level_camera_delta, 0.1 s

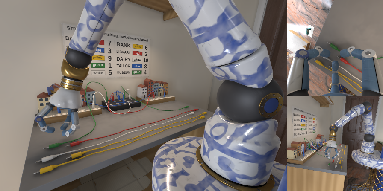R -260 231 380, -24 96 -17, 78 29 55, 28, tips 0 -22 132, 19 11 132, -19 11 133. Base. Camera 279, 1 25 97, 100 -4 0

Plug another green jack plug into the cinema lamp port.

R495511496500500500499t500500500i500500500m500500500 B500500500
